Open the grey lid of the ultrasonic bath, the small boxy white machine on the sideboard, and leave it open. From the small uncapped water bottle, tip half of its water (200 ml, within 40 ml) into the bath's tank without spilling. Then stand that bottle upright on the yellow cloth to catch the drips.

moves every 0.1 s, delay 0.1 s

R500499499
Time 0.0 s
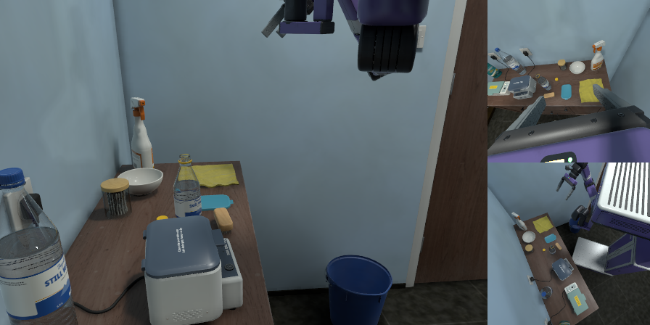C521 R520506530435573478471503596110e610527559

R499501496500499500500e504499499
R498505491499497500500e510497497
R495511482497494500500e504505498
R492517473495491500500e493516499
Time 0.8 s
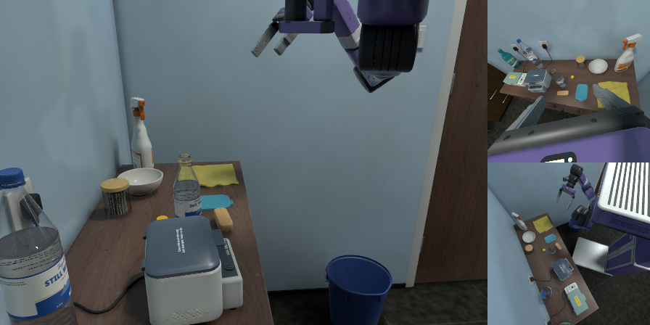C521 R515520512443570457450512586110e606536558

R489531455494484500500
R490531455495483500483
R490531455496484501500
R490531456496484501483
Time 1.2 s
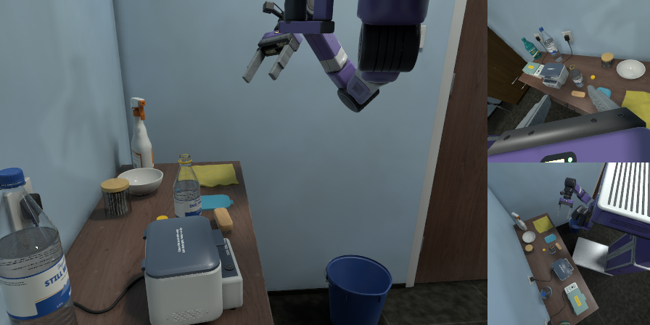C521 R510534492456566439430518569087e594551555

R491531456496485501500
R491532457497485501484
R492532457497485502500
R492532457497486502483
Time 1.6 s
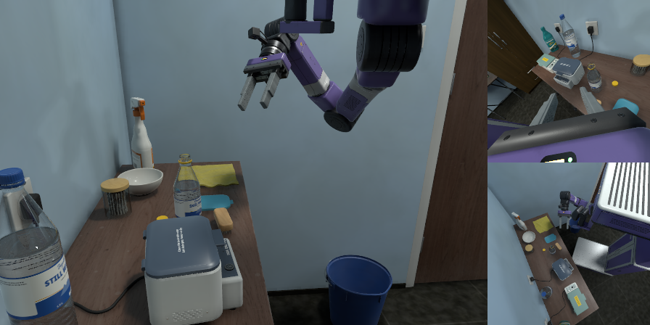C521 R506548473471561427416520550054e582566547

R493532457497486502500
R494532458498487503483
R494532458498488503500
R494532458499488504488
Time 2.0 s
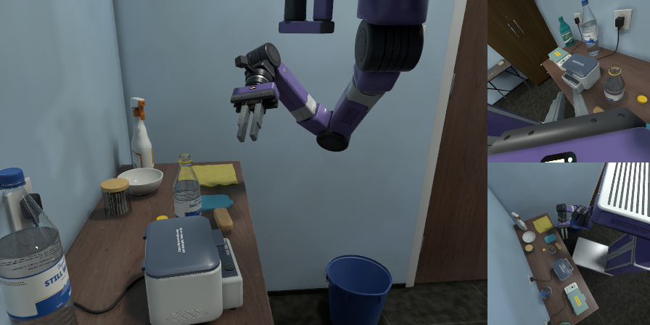C521 R503563454485557419407518531020e573579535

R495533458499489505500
R496533459499491505494
R495533459499492506500
R495533459500492507500
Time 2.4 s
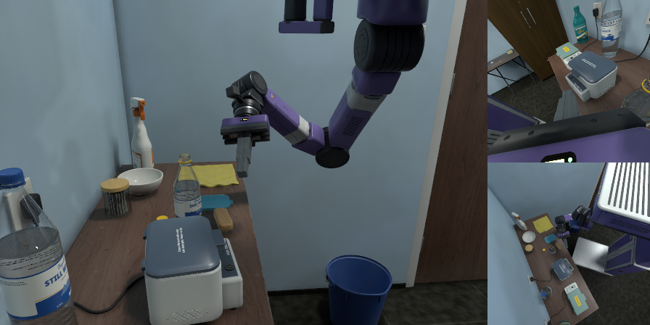C521 R500578436494554416402512515000e568588523

R495531461501493507500
R496527466501495507500e497512478
R496521475501497505500e499510482
R497513484501498503500
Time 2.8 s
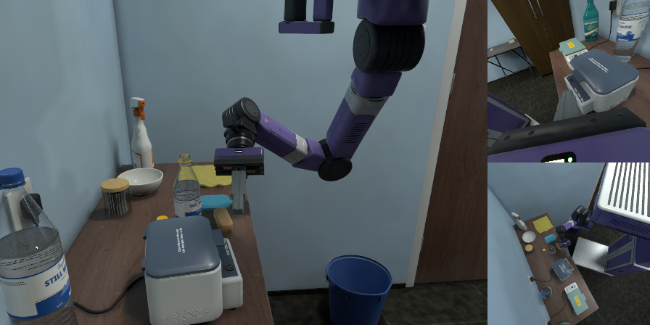C521 R498591420498554416400503504000e566594512

R499506491500499502500
hold
hold
hold
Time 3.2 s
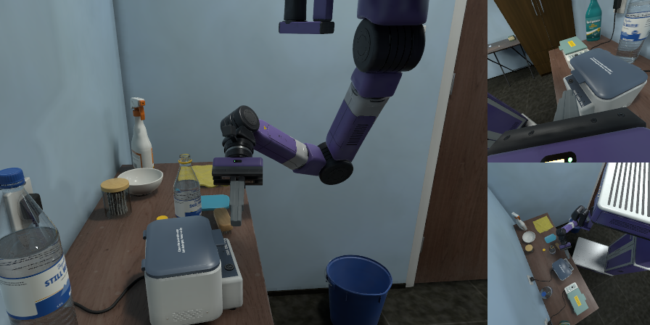C521 R497594416498554416400500503000e566596509

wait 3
R501498501
hold
hold
R500499499
R499501496
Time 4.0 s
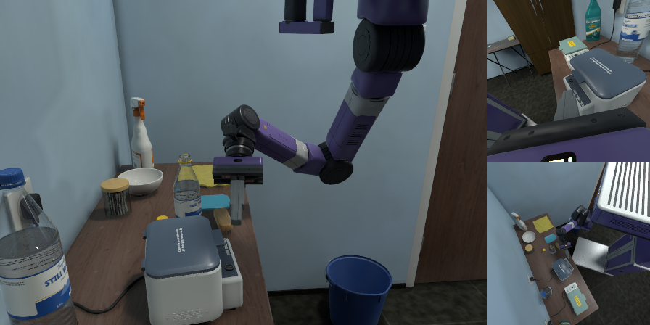C521 R497594417497554416400500503000e566596509

R498504493
R496509489
R494512485499500501500
R492511485
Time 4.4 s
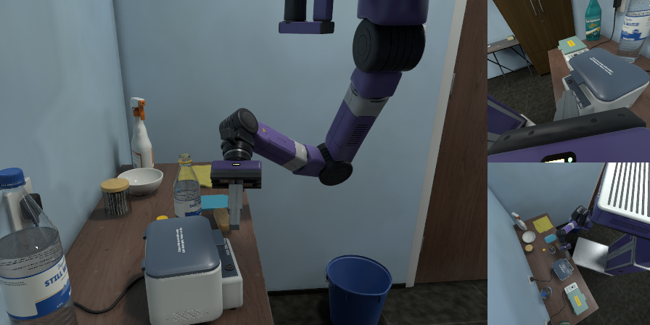C521 R496596414498554416400501503000e565596508

R490507488
R490501493
R492494496
R496487499499500500500e490498500
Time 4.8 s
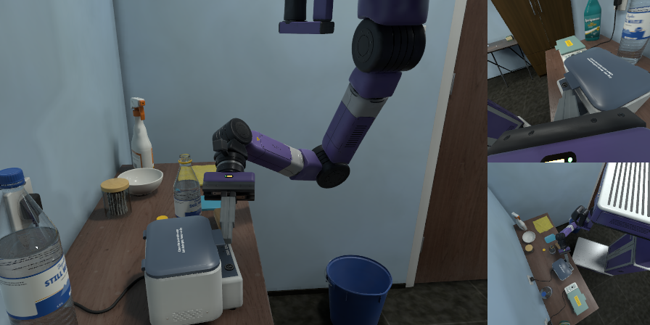C521 R492600409497554416400500503000e562597505

R498481499e489497501
R497476499e484493505
R495472499e479489509
R492469498501500500500e472485511
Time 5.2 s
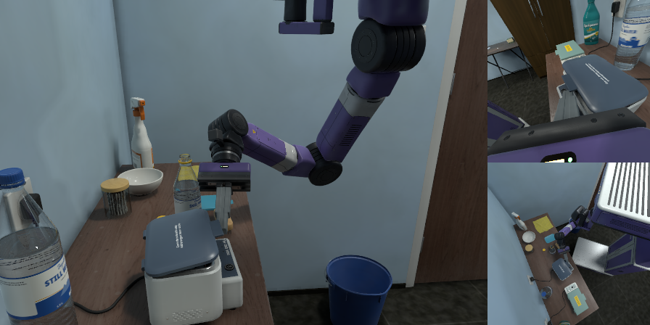C521 R490593408498553415400500503000e556595507

R489468498502500500500
R485468497502500500500
R482469496502500500500
R479472494502500500500
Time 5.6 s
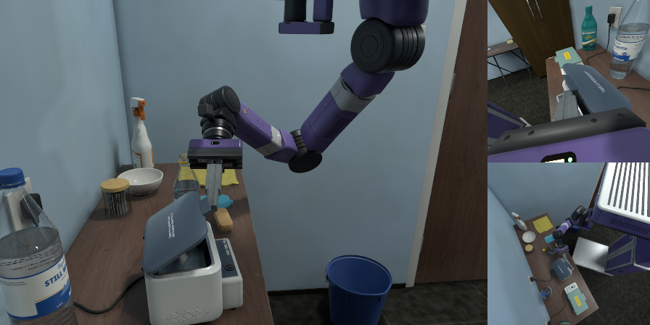C521 R485579407498556417400500503000e541586512

R476474494502501501500
R473477494502501501500
R471481493502500500500
R469484492503500500500
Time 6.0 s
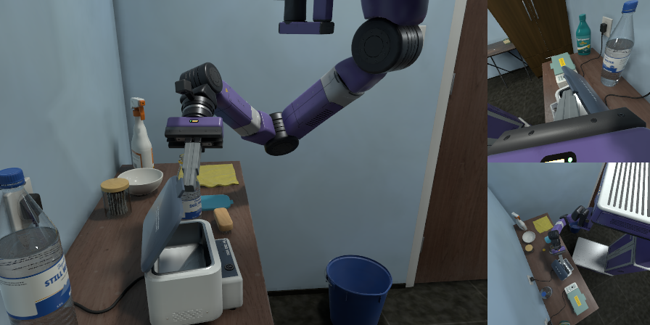C521 R475568405498559419400500503000e525573513

R468487493
R469492493502501501500
R471496493502501501500
R475498494502500500500
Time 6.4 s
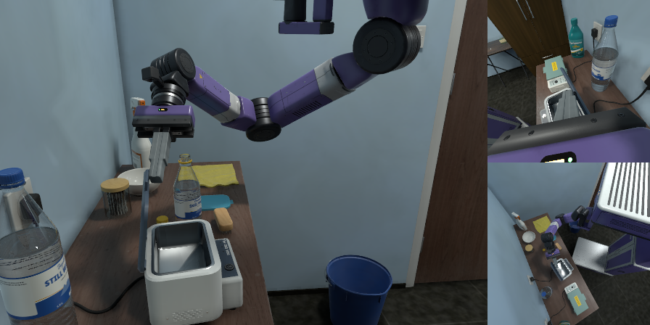C521 R461563401498562422400500502000e513562510

R479499496502500500500
R486500497
R493500498
R497499500
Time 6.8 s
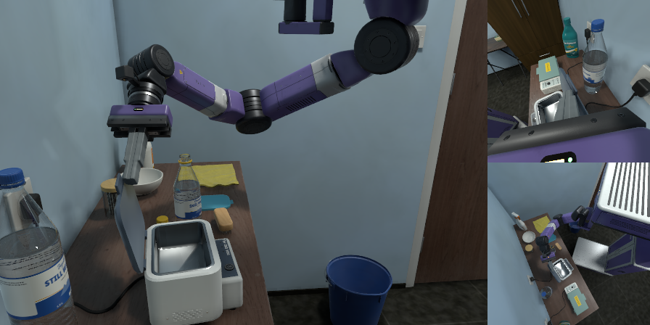C521 R451564399499564423400500502000e507556506

hold
hold
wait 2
R503497502
R506495506501501500510
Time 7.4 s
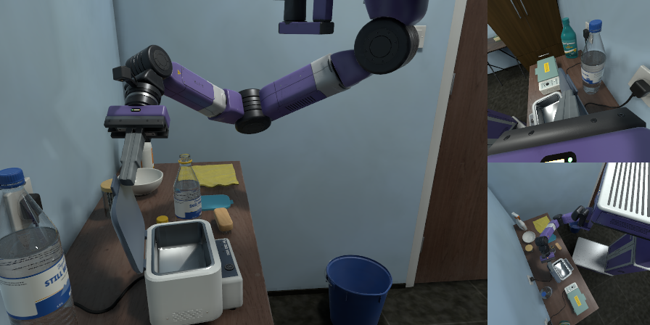C521 R450564399498564423400500503000e506556506

R509491514501504500506e508505510
R511489524500506500520
R512488536500508500500
R512488546501510500540
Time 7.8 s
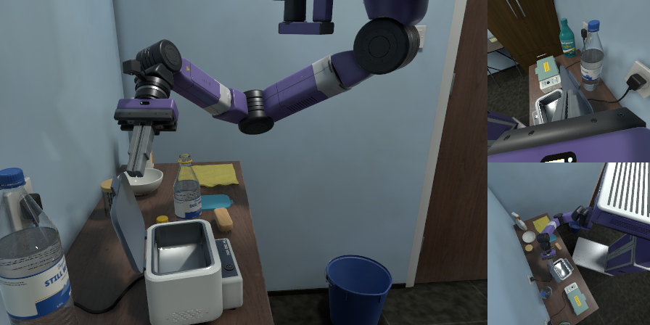C521 R453561405494565424400500508002e510558510

R513490551501512500539
R514492552501512499540
R515495552501512499531
R516499552501512499530e538514522
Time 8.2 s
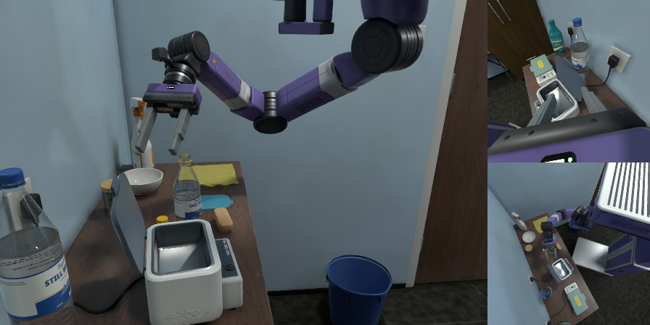C521 R459557426481565427403500525070e522561524

R518504551501512499500e541518518
R519509549501512499506e544520515
R521517545501512500500e548524508
R521525540501512499500e550530499
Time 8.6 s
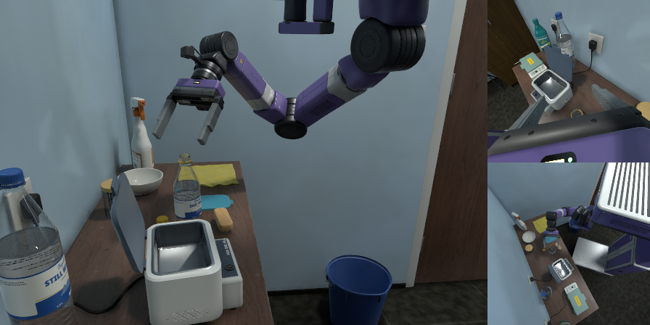C521 R466559448468566432410500543106e541569532

R520535531502512499500e550535486
R518541522502511499500
R514541512501510499500
R509537505501509499500
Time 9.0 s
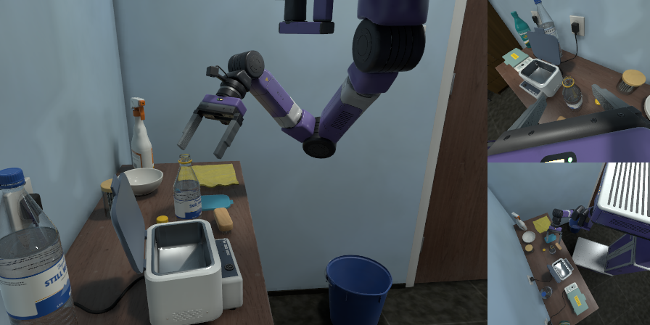C521 R474573463456567440419500559106e563584527

R505527501501507499500
R503517499501504499500
R501508499
hold
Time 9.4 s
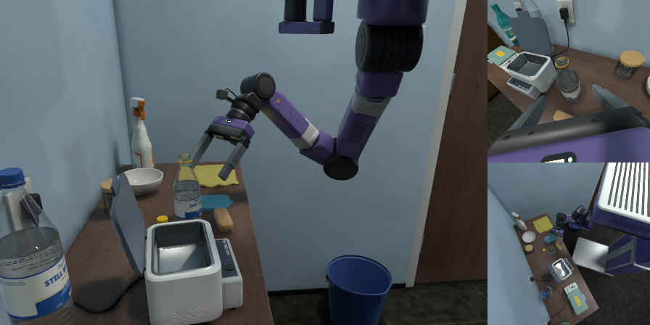C521 R477586464450567445426500567106e575595514

hold
hold
R498503497
R495508494
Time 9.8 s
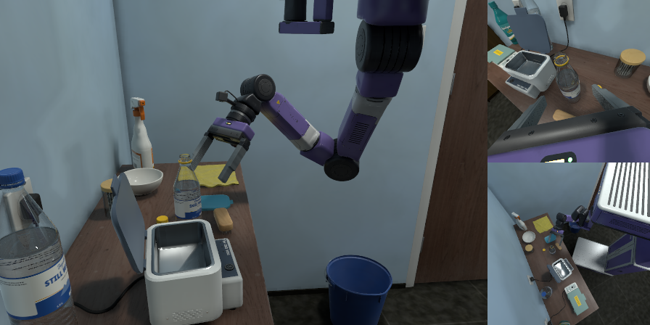C521 R477586464451568446426500567106e574595514

R489514488
R485519484500500500495
R484522483
R484522484500501500493
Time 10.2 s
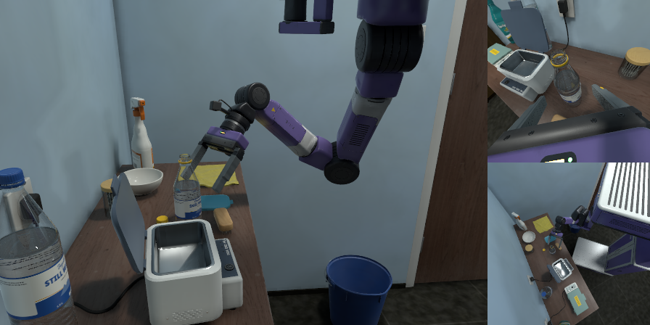C521 R472593459451568445426500567106e573596510

R486518486501501500493
R490513488
R493509492500500501493e498504490
R496505495
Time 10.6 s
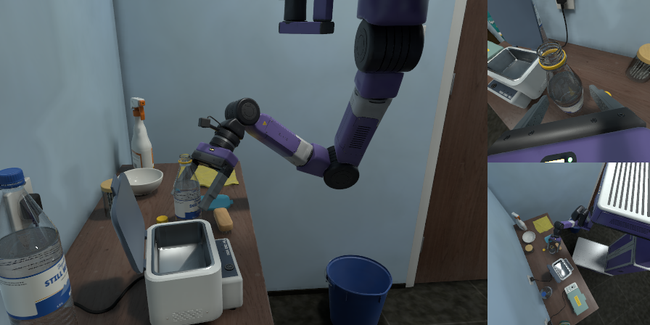C521 R466601453451569446426500567094e571598506

R499501498500500500493
hold
R500499500
R500499499500500500493
